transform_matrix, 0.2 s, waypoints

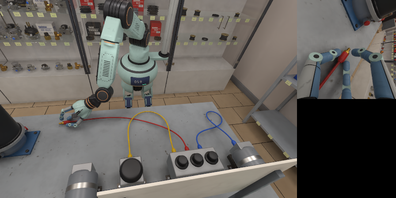R 437 -427 877, 9 -81 -57, -84 -37 39, 30, tips 0 -23 147, 19 11 146, -20 12 147. Base. Camera 953 -137 1480, -71 17 -68, 17 98 7
matrix: 0.532 -0.841 0.095 0.437 -0.445 -0.373 -0.814 -0.427 0.720 0.391 -0.573 0.877; gripper: 0.030; thumb: 0.000 -0.023 0.147; index: 0.019 0.011 0.146; middle: -0.020 0.012 0.147
base: 0.000 0.000 0.000

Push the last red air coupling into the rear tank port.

matrix: 0.530 -0.843 0.092 0.437 -0.447 -0.370 -0.815 -0.429 0.721 0.391 -0.573 0.870
